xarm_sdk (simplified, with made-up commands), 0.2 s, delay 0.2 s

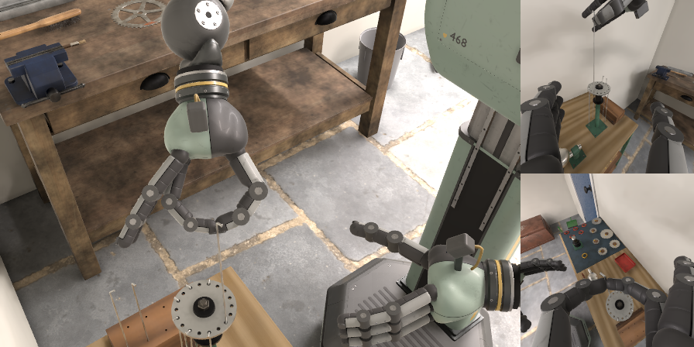R 702 87 1295, 33 69 -65, 89 -45 -1, 0, tips 0 -9 129, 23 95 135, 0 5 131, -23 96 134. L 554 175 1193, 68 -70 -20, -71 -70 3, 126, tips 0 76 145, 23 -74 147, 0 -74 147, -23 -74 147. Base. Camera 867 410 1761, -40 -57 -72, -83 56 1
right.set_servo_cartesian([701.8, 87.1, 1295.0, -179.1, -49.7, 62.8])
right.set_gripper_position(0)
right.move_thumb(0.0, -9.2, 129.1)
right.move_index(23.0, 95.3, 135.1)
right.move_middle(0.0, 5.1, 131.0)
right.move_ring(-23.0, 96.4, 133.6)
left.set_servo_cartesian([553.9, 175.4, 1192.9, 171.7, -78.4, -37.4])
left.set_gripper_position(850)
left.move_thumb(0.0, 75.7, 144.9)
left.move_index(23.0, -74.1, 146.5)
left.move_middle(0.0, -74.1, 146.5)
left.move_ring(-23.0, -74.1, 146.5)
base.move(0.0, 0.0, 0.0)

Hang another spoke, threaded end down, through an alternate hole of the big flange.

right.set_servo_cartesian([701.0, 86.0, 1208.1, -179.0, -49.6, 62.7])
right.move_thumb(0.0, -3.5, 125.2)
right.move_index(23.0, 95.7, 134.8)
right.move_middle(0.0, -5.1, 124.6)
right.move_ring(-23.0, 96.5, 133.5)
left.set_servo_cartesian([554.1, 175.5, 1192.8, 171.7, -78.3, -37.4])
